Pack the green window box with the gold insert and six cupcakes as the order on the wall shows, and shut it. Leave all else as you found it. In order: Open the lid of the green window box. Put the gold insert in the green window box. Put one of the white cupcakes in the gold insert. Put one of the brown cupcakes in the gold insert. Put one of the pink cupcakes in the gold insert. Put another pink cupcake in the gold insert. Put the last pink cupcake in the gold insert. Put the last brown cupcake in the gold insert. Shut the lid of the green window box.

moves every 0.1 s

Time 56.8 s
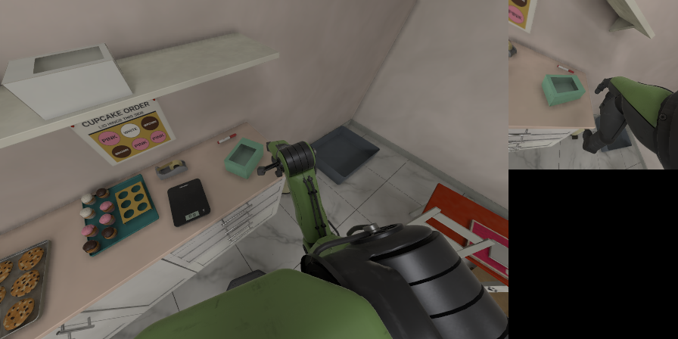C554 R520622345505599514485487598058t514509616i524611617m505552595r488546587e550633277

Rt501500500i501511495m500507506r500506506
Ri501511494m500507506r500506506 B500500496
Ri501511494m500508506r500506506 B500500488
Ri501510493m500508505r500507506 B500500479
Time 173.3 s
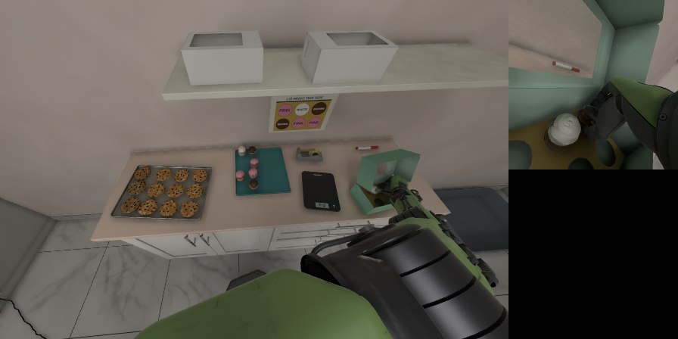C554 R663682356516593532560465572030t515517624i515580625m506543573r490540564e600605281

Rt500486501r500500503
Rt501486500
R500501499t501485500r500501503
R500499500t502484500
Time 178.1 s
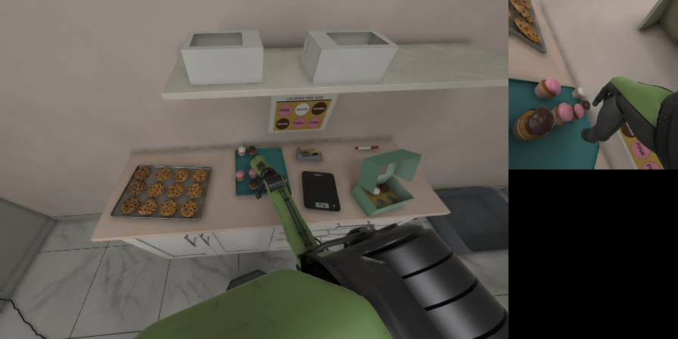C554 R505667377514582556438463569035t515512624i515581625m506543574r490540566e544636265

R447504521488491490500
R447503521487490490500
R456502517489490492500
R476500508
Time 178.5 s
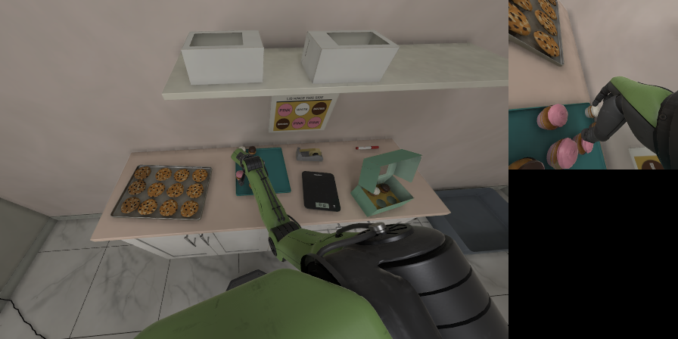C554 R486669385518588544425483564035t515512624i515581625m506543574r490540566e525631281

R492499501
hold
hold
R486502506496497497500
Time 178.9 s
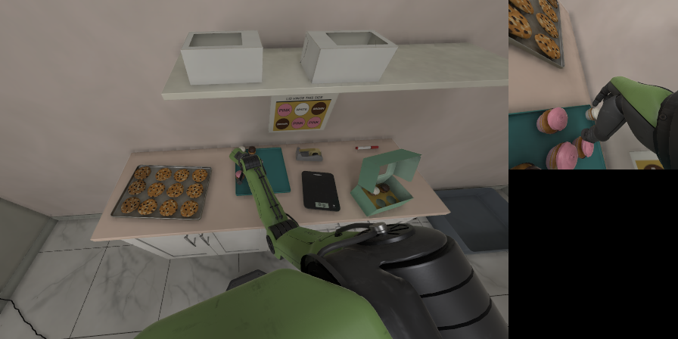C553 R485669385518588544425484564035t515512624i515581625m506543574r490540566e523630283

R473503512493493495500
R474501511494494495500
R484501506496496497500
R493499501498498499500
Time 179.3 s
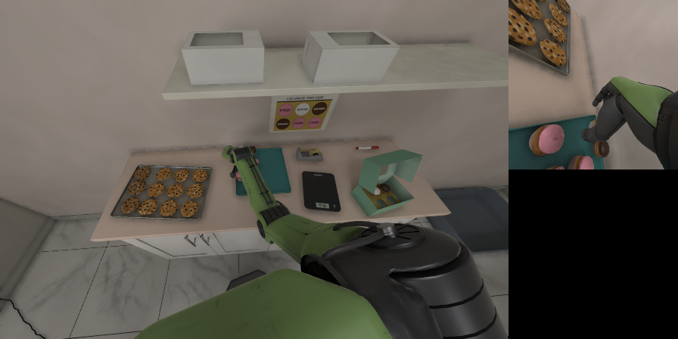C554 R477669389520590538419493559035t515512624i515581625m506543574r490540566e517624291

hold
hold
hold
hold
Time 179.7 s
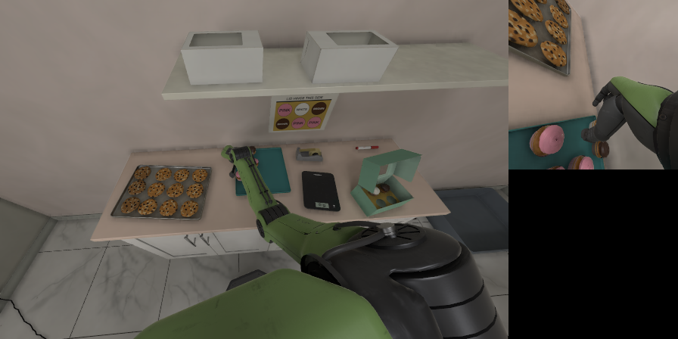C554 R476669389520590538419493558035t515512624i515581625m506543574r490540566e516623292

hold
B500500495
B500500481
R501500500 B500500463
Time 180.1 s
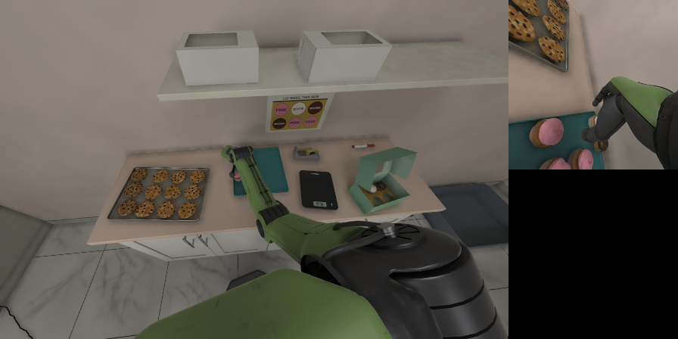C554 R476669389520590538419493558035t515512624i515581625m506543574r490540566e517623292

R502500501 B500500451
B500500450
B500500459
B500500477
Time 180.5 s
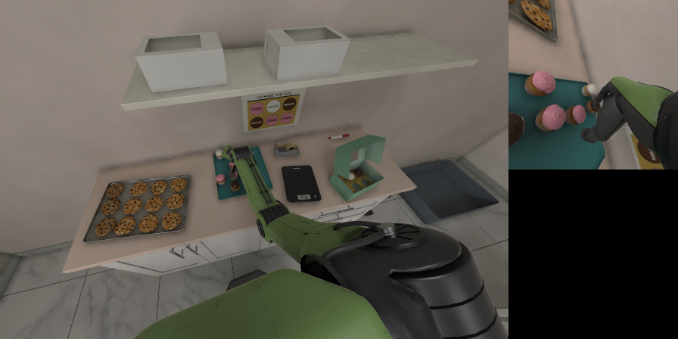C554 R476669389520590538419493559035t515512624i515581625m506543574r490540566e516623292

hold
R497500500
hold
hold
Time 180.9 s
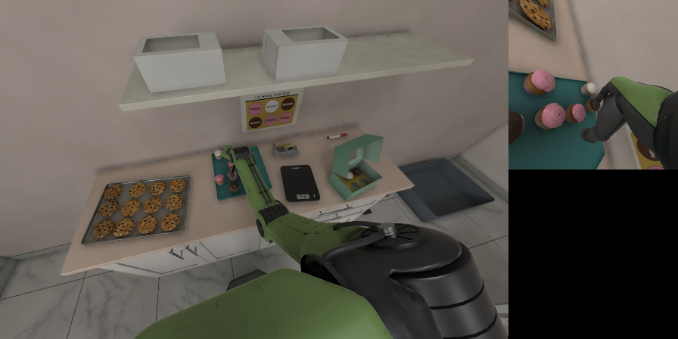C554 R476669389520590538419493558035t515512624i515581625m506543574r490540566e517623292

hold
hold
hold
hold
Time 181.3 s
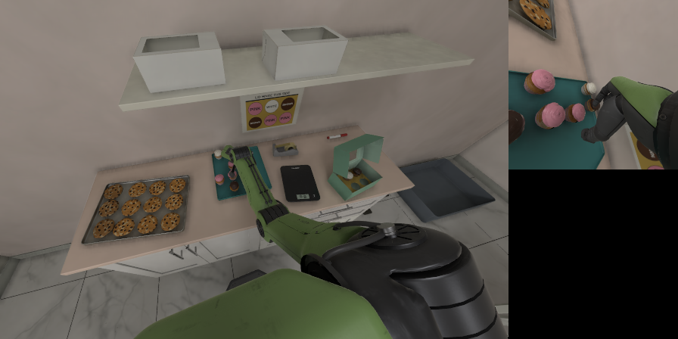C554 R476669389520590538419493558035t515512624i515581625m506543574r490540566e516623292

hold
hold
hold
hold
hold
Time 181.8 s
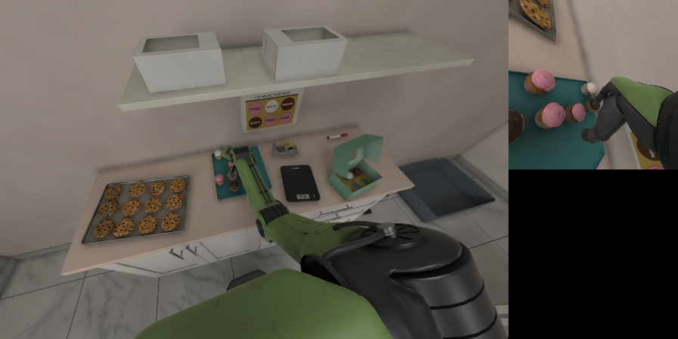C554 R476669389520590538419493558035t515512624i515581625m506543574r490540566e516623292

R496504503t500502500i500498500
R493508507499500500500t500503500i500497500m500500498r500500498
R491517509t500501500i500498500m499500500r501500500
R492524509t500503500i500497500m500500499r500500499
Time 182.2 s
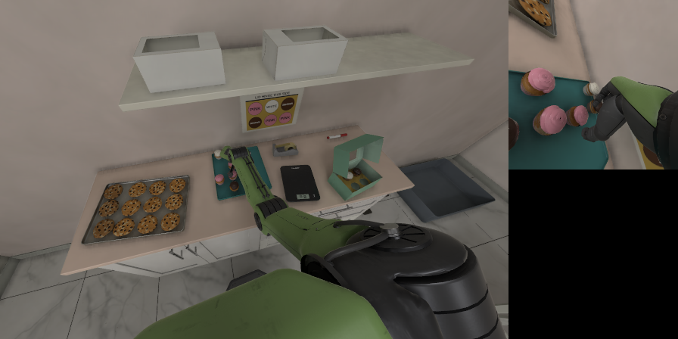C554 R473675392520591537419494558032t515514624i515579625m506543573r490540565e515620296

R494525506t500501500i499500500m500500501r500500501
R497520503501500500500
R499515500i500501500
R500511499
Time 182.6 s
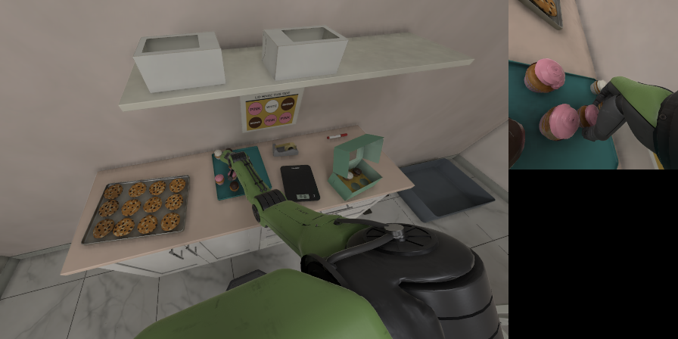C554 R472683393520591538419493558031t515515624i515579625m506543574r490540566e513616300

R500506499
R500502499
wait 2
Rt500504500i500496500
Rt500505500i500495500
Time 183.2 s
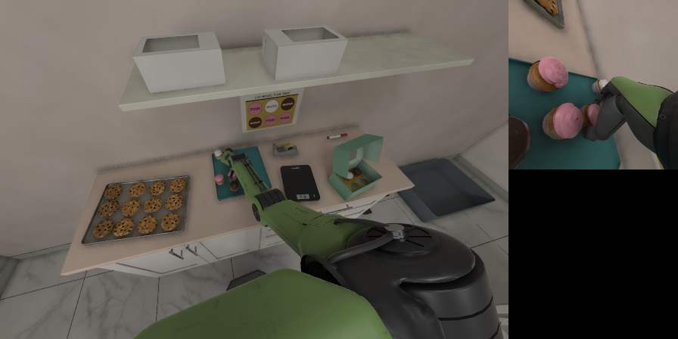C554 R472684393520590538419493558030t515516624i515578625m506543574r490540566e513616301

Ri500495500
Rt500500501i500499500
Rt500502500i500497499m500500499r500500499
Rm500500498r500500498
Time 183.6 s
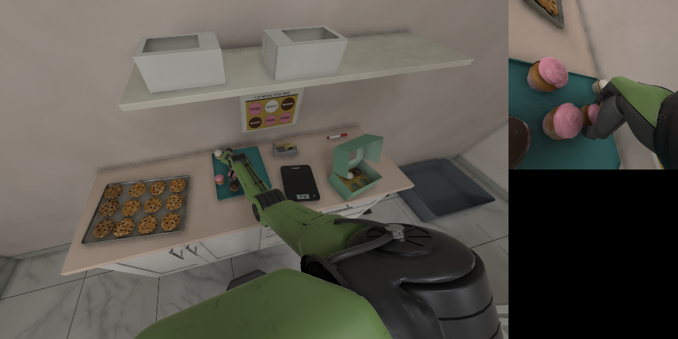C554 R472684393520590538419493558027t515517625i515575625m506544573r490540565e513616301

Rt500504500i500496500m500500497r500500497
Ri500497500
hold
R500499500
